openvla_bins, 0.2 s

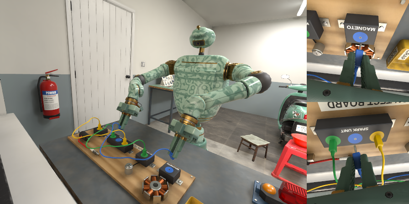R -165 126 718, -33 91 -25, 87 19 -46, 12. L 75 195 529, -45 88 -14, 65 21 -73, 12. Base. Camera 423, 7 -97 -24

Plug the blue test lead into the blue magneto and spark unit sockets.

126 134 128 123 133 129 0 126 134 127 128 123 130 0 128 128 128
